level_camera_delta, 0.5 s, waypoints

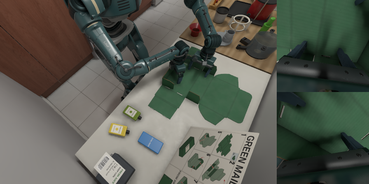R 175 696 505, 2 100 -2, 22 -2 -98, 110. L 314 694 520, -8 99 -11, -80 0 60, 96. Base. Camera 710, -7 87 49, 100 8 0

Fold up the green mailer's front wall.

R501512498502500501501 L534472480509499493492 B500500500
